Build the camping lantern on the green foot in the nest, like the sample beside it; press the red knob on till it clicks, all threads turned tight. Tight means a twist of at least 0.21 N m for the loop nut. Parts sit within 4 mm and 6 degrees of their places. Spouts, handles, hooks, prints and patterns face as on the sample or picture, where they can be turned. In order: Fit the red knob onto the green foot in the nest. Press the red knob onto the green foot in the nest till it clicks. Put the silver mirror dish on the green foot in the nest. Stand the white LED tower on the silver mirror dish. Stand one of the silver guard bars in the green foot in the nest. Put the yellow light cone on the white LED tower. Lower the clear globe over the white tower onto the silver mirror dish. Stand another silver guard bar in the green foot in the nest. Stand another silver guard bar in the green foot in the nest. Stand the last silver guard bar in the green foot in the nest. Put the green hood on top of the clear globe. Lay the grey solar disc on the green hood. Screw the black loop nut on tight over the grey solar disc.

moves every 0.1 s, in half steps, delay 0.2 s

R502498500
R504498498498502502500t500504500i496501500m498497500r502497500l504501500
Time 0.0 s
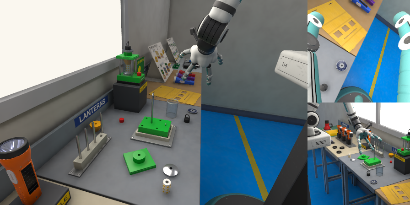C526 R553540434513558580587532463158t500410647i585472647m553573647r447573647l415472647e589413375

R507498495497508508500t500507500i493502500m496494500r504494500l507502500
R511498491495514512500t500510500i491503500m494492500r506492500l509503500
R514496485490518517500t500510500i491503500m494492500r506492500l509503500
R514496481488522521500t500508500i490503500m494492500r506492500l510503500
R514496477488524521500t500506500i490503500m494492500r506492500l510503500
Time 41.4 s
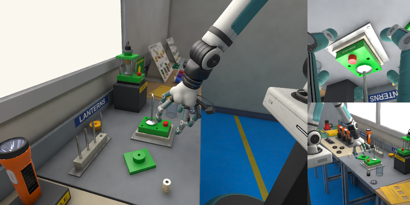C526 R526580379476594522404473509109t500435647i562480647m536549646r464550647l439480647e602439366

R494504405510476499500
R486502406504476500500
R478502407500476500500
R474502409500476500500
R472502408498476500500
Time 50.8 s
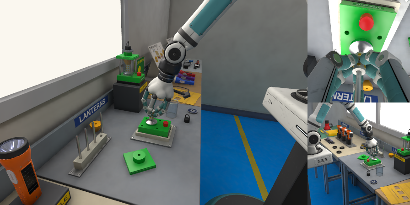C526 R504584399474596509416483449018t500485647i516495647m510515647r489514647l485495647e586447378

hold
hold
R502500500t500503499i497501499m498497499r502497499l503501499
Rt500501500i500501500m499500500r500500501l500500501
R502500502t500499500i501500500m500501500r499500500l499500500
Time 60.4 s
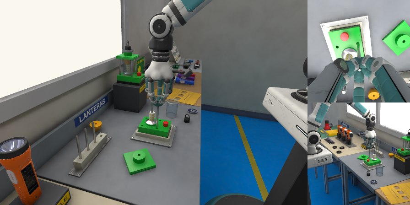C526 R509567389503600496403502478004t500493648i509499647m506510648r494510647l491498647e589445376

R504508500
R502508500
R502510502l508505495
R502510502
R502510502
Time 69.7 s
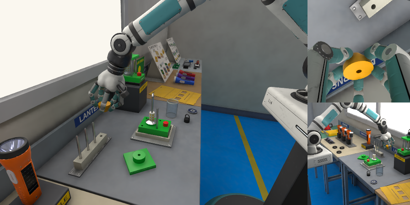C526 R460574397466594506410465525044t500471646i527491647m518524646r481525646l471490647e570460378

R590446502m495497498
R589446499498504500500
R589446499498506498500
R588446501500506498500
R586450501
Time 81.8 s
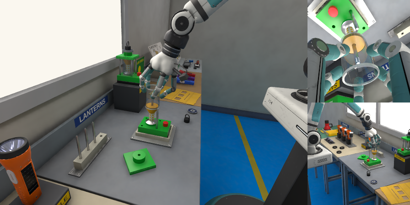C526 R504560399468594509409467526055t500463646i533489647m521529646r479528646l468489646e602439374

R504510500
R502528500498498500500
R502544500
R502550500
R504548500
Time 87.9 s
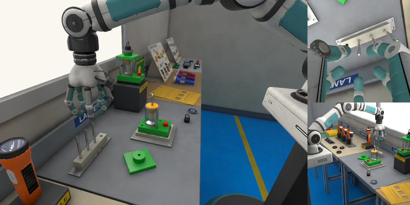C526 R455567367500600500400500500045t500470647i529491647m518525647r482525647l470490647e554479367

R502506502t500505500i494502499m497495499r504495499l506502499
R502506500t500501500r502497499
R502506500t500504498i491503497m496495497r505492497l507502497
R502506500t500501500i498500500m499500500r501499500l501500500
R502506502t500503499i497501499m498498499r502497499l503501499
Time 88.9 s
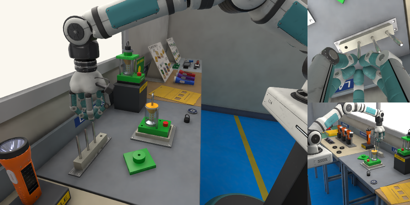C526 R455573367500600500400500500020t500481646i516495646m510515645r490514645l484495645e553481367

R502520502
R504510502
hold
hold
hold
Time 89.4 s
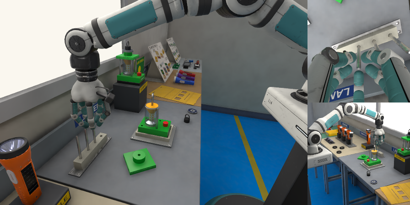C526 R455578367500600500400500500024t500480647i519494647m512516646r489516647l481494646e552483367

Rt500502500i498500500m499499500r501498500l501500500
Rt500505500i495501500m497497500r503496500l504501500
Rt500505500r503496500
Rt500505500i495502500m497496500r503495500l505501500
Rt500505500i495502500m498496500r503495500l505501500
Rt500505500i495502500m497496500r503495500l505501500
Rt500505500i494502500m497496500r504495500l505502500
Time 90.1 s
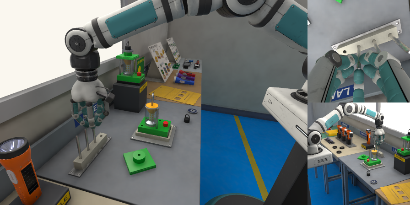C526 R455578367500600500400500500013t500486647i514495647m509513647r492511647l485495647e552483367

Rt500506500i494502500m497496500r505494501l505502500
Rt500503499i493502501m496495499r504495501l506502499
Rt500500499i498501498m495494501r501498497l508503501
Rt500505497i493502496m497496497r505492495l509502499
Rt500509496i488504492m495493494r508489493l508503493
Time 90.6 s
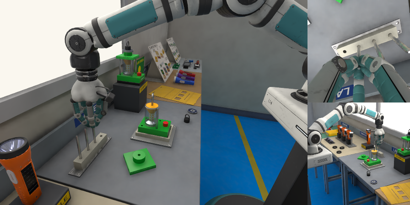C526 R455578367499600500400499500005t500490648i509497650m506509648r494509651l489497648e552483367

Rt500511495i486505492m494491491r509488493l511504490
Rt500508496i487504493m495492493r508490494l509503492
Rl509502494
hold
Rm495492495r508489493l508502495
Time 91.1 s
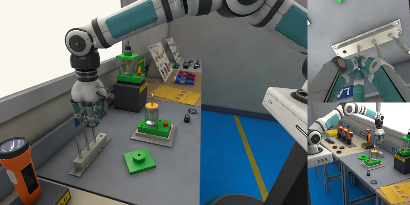C526 R455578367500600500400500500003t500491647i509497649m506508647r495508650l491498647e552483367

hold
hold
R502480500
R502460502
R504436504498496500500
R507424509498490500500
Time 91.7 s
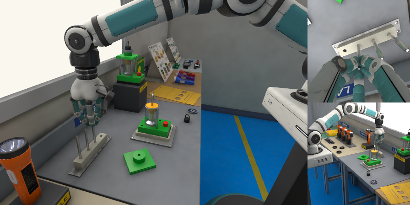C526 R455574367499600500400499500003t500491647i509497649m506508647r495508650l491497647e553481367

R517438528500482500500
R529464549500474498500
R538482573500472498500
R545488585500470500500
R551492586500468500500
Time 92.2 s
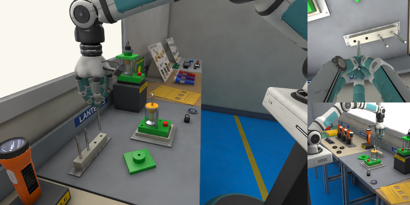C526 R460561377500600500402500481003t500491647i509497649m506508647r495508650l491497647e559472372

R554492580500468500500i486504492m495491495
R551494572500466500500t501508496i485505491m494490494r509488492l509503495
R550494562500466500500t501509495i484505490m494490493r510487491l510503494
R555494554500468500500i483505490m493489493r510486491l510504494
R561492551500468500500t501510495
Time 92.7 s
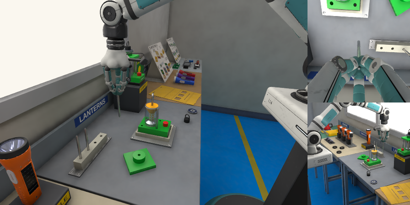C526 R473560398500600499413499452003t500491648i509497649m506508647r495508650l491497647e567462380

R576492544500470500500t501507496i487504492m496492495r508489493l507503496
R587494533502470500500t501507496l507502496
R581498515502472500500t501507496
R564504501500474498500t501508496i485505491m495491494r509488492l508503495
R537516496500484498500t501507496i486504492m495492495r508489493l507503496
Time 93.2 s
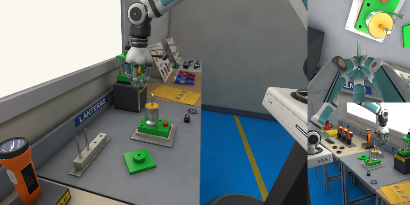C526 R493559409499600500430499428003t500491648i509497649m506508647r495508650l491497647e581451382

R516526498t501508496
R506518499t501508496
Rt501507496l507502496
R502498500
hold
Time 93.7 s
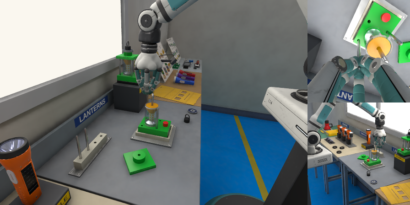C526 R498563408500600500435500424003t500491648i509497649m506508647r495508650l490497647e583450382

hold
hold
hold
R500498500
hold
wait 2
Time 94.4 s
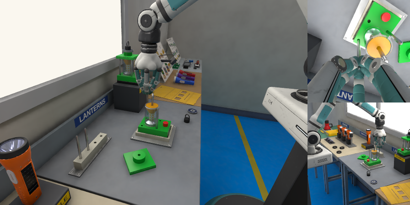C526 R498563408500600500435500424003t500491647i509497649m506508647r495508650l491497647e583450382

R504502500500500502500
R504506500500500504500t501508496l506502496
R504508502500500504500
R506508503500500504500
R506508501500500504500
R504508500500498504500
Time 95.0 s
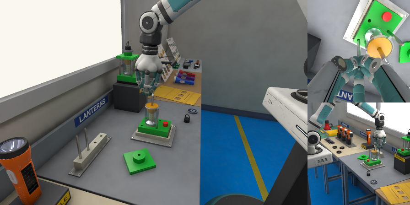C526 R498565408497600499435498424003t500491648i509497649m506508647r495508650l490497647e583450382

R502510500
R502510500500500502500
R502510500t501508496l505502497
R502510500
R502510500
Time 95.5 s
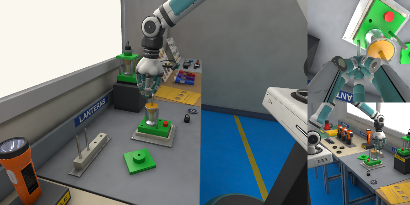C526 R498568408495600499436496423003t500491648i509497649m506508647r495508650l490497647e583450383

R502508500
R502508500
R502510500
R502510502
R502506502
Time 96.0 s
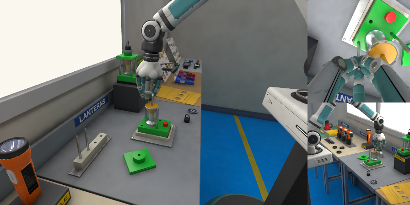C526 R498571408495600499436496423003t500491648i509497649m506508647r494508650l490497647e581451383

hold
hold
R502498500t501507497i488504493m496494496r507491494l505502498
R502500500t500503498i495502497m498497498r503496497l502501499
Rt500499500i500500499m501500500r500500499l500500499
Ri501500500r500501499l499500500
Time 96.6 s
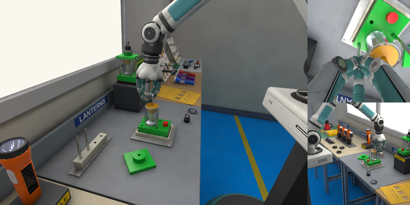C526 R498573408495600499436496423004t500491648i509497649m506508647r494508650l490497647e581451383

Rt500499500m501500500r499501499
Rt500499500i501500500m501501500l499499500
Rt500498499i502499499m501502499r498502499l498499499
R502494500t500494499i506498498m503505499r496505498l494498499
R502480500500502502500t500496499i505498498m504506499r497504498l496499499
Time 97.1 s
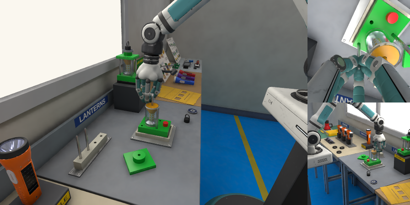C526 R498573408495600499436496423008t500488648i511496649m507510647r493510649l488496647e581451383

R502460498501504506500i503499499m503504500r499502499l498499500
R497438490505506513500m500500501l501500501
R488426479506508521500i499500500r501499500
R478438465505508527500m498498500l501500500
R468460456507506529500t500501500
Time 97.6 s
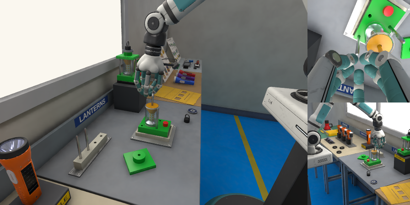C526 R496560406485599502433492426017t500484647i515495647m510514647r491513647l485495647e589445379

R459482447505504529500
R452496439501502528500
R447502430499502524500
R444506426498500518500
R440508423495498512500
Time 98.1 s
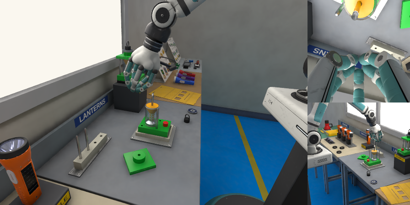C526 R484555390461592506434477429014t500485647i514495647m509513647r491513647l486495647e593443373

R440508425491498505500
R438506425492500501500
R438506425492502501500
R440506423492502501500
R440506425492502501500
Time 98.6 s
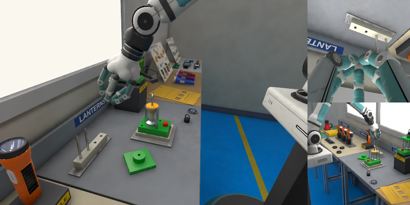C526 R466558368457590501435469430014t500485647i514495647m509513647r491513647l486495647e581449367

R441508429492502499500
R447508436492504495500
R463508456496504483500
R480510478499500472500
R489510491501498468500
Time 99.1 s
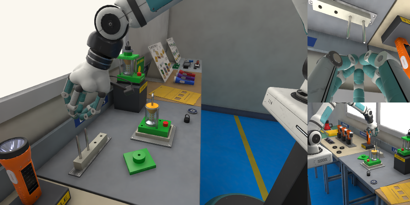C526 R451561349463593497431470434014t500485647i514495647m509513647r491513647l486495647e568461360

R492510495501498468500
R496510498501500468500
R498510500503500470500
R500506500502500478500
R502502502500500486500
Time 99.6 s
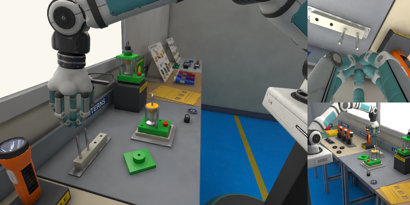C526 R450564347493600499426494433014t500485647i514495647m509513647r491513647l486495647e554480358

R504500502501500492500
hold
hold
hold
hold
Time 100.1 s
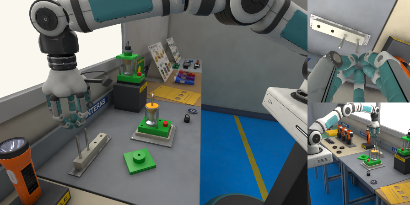C526 R450565347500600500426500433014t500485647i514495647m509513647r491513647l486495647e551487358

R502516504t500498500i501500500m501500500r499501500l499500500
R502534504498498500500t500495500i504499500m503503500r497503500l496499500
R504546504i505499500r497504500l495499500
R504546504m502503500
R502536502l498499500
R502522502
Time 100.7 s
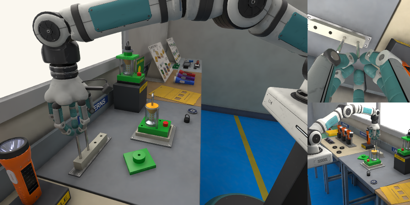C526 R450573347500600499426500432022t500481647i518494646m511515647r489515647l482494647e549490358

R502508502
R504502502
hold
hold
hold
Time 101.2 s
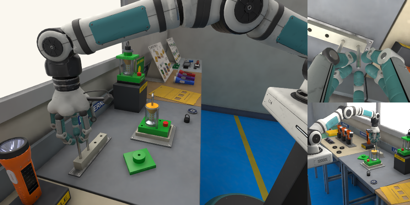C526 R450578348500600499426500433024t500481647i519494647m512516647r488516647l481494647e549492358

hold
hold
R504496502
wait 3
Rt500504500i496501500m497497500r503496500l503501500
Rt500506500i495501500m497496500r504495500l505502500
Rt500506500i495501500m497495500
Rt500506500i495502500m497495500r504494499l505502500
